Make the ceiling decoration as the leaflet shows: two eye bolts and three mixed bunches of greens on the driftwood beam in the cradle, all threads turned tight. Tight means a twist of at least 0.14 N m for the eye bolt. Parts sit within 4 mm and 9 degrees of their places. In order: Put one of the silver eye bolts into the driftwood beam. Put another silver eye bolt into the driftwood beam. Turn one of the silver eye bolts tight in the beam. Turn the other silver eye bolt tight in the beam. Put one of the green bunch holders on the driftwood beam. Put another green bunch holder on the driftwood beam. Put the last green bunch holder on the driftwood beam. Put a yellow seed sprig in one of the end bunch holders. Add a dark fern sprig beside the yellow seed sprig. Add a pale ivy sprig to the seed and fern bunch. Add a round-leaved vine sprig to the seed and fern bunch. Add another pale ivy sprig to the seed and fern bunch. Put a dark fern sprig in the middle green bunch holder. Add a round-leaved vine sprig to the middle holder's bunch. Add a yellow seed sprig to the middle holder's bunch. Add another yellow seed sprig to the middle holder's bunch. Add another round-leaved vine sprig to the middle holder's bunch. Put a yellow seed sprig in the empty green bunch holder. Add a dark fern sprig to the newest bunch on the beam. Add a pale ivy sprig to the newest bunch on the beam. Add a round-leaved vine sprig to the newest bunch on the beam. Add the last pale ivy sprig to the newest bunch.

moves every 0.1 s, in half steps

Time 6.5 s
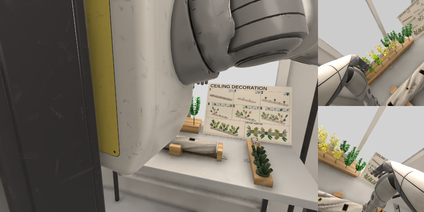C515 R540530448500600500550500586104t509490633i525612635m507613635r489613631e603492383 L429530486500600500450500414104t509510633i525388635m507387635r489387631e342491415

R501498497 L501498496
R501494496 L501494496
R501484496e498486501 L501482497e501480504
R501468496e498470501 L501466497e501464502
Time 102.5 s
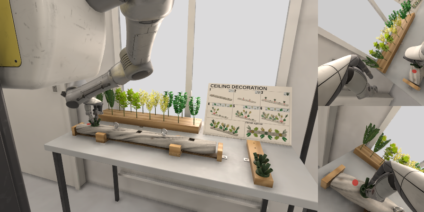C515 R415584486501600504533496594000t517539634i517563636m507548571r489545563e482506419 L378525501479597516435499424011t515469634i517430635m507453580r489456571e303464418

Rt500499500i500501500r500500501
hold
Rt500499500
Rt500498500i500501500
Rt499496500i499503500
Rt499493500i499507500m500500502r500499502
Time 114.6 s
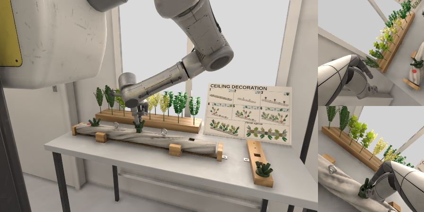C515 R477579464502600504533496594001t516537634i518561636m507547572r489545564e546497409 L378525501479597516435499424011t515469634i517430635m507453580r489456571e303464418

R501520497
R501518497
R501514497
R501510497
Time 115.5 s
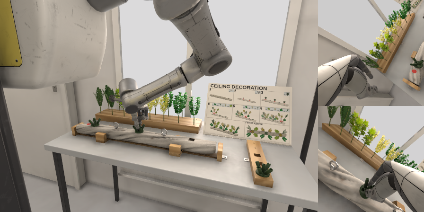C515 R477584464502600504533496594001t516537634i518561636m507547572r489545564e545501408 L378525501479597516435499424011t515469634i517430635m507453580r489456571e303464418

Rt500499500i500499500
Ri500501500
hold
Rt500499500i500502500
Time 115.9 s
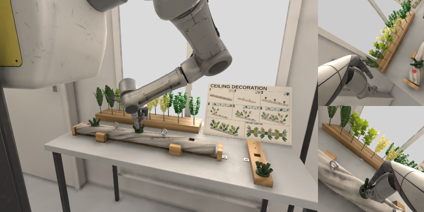C515 R477584464502600504533496594003t516535634i517562636m507547572r489545564e545501408 L378525501479597516435499424011t515469634i517430635m507453580r489456571e303464418

hold
Rt499495500i499506500
Rt499494500i499509499m500499503r500499504
Ri499507499m500500506r500499505
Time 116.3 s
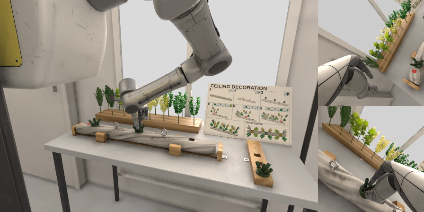C515 R477584464502600504533496594009t515531634i517567636m507547572r489544565e545501408 L378525501479597516435499424011t515469634i517430635m507453580r489456571e303464418

Rt500498500i500503500r500499505
Rt500501500m499500505r500500504
Ri500499500
R503490497t500502500e500490506
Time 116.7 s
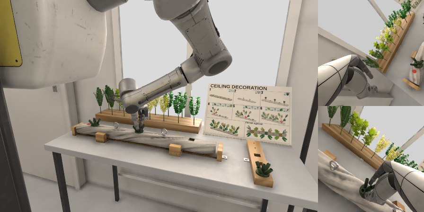C515 R477584464502600504533496594012t515530634i517570636m507547579r489544571e545501408 L378525501479597516435499424011t515469634i517430635m507453580r489456571e303464418

R503476497e505482507
R513458493e516474503
R528444488e534464494
R552448480e553460481
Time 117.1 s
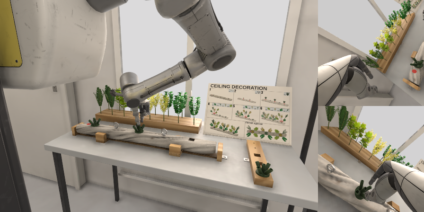C515 R480576463502600504533496594011t515531634i517570636m506546580r489544571e549496408 L378525501480597516435499424011t515469634i517430635m507453580r489456571e303464418

R576464469e568462464
R594480461e575466448
R602492454e577470437
R603500449e575472429
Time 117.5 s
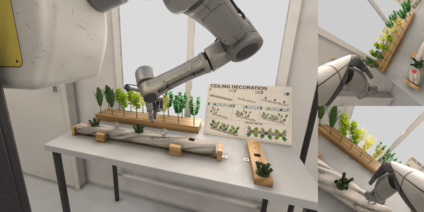C515 R498571456502600504533496594011t515531634i517570636m506546580r489544571e565488398 L378525501479597516435499424011t515469634i517430635m507453580r489456571e303464418

R602502447e571470424
R602502447e566468422
R602502445498502501500e560468418
R599502444e555466415
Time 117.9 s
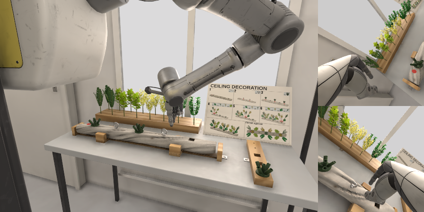C515 R519572445501600504533496594011t515531634i517570636m506546580r489544571e579482381 L378525501480597516435499424011t515469634i517430635m507453580r489456571e303464418

R599502444498500501500e547464416
R598504442498500501500e542460415
R598502440e535462413
R596500437498500501500e530460411
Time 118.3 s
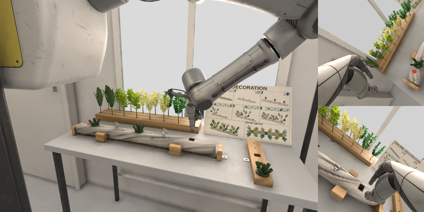C515 R540573434501600503533497594011t515531634i517570636m506546580r489544571e589474362 L378525501479597516435499424011t515469634i517430635m507453580r489456571e303464418

R594502435e523462416
R592502436e517460422
R592502436498502501500e512460426
R591502434e509464429
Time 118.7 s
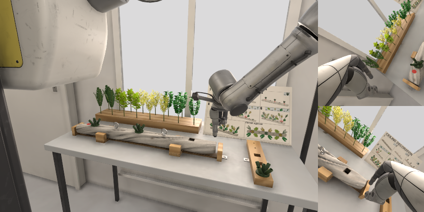C515 R559573420501600501533498594011t515531634i517570636m506546580r489544571e593465344 L378525501479597516435499424011t515469634i517430635m507453580r489456571e303464418

R589504433e504466433
R584504432
R582506433498500501500
R580514432
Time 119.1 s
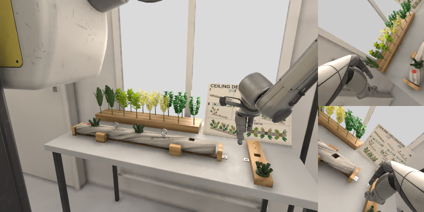C515 R578574406501600501534499594011t515531634i517570636m506546580r489544571e593458330 L378525501479597516435499424011t515469634i517430635m507453580r489456571e303464418

R577522435
R564536441
R547552454
R526560472
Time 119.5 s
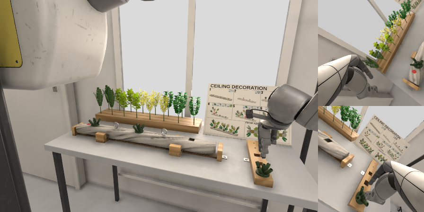C515 R592582395500600500534500594011t515531634i517570636m506546580r489544571e593461323 L378525501479597516435499424011t515469634i517430635m507453580r489456571e303464418

R511558488e501550515
R501548496
R497534499500500500500
R499518498
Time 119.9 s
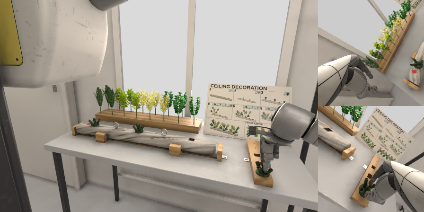C515 R593592393500600500534500594011t515531634i517570636m506546580r489544571e593469324 L378525501479597516435499424011t515469634i517430635m507453580r489456571e304464418

R499504498
hold
hold
hold
hold
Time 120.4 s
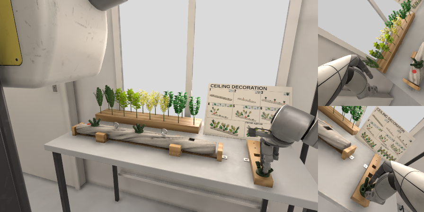C515 R593594393500600500534500594011t515531634i517570636m506546580r489544571e593470324 L378525501479597516435499424011t515469634i517430635m507453580r489456571e303464418

hold
R497498499
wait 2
R498498501
hold
Rt500502500i499498500
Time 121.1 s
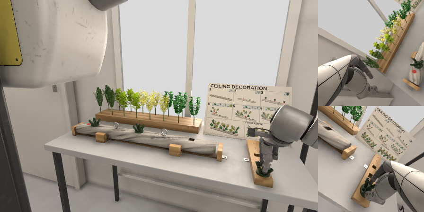C515 R593594393500600500534500594011t515531634i517570636m506546580r489544571e593470325 L378525501479597516435499424011t515469634i517430635m507453580r489456571e303464418

Rt501505500i500495500
Ri500494500
Rt501505500i501494500
Rt501504500i501494500
